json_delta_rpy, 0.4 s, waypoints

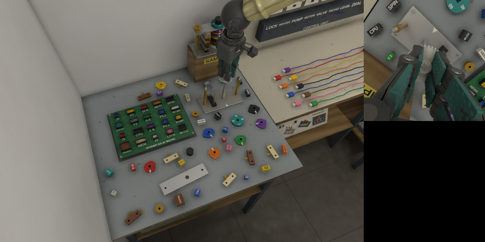R 750 -323 975, 0 0 -100, -2 100 0, 15. Base. Camera 396 245 1679, 39 -38 -84, -71 -70 -2

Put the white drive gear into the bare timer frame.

{"arm": {"position": {"x": -3.1, "y": -2.7, "z": -53.6}, "rotation": {"roll": 0.0, "pitch": 0.0, "yaw": -0.5}, "grip": 0.08}}
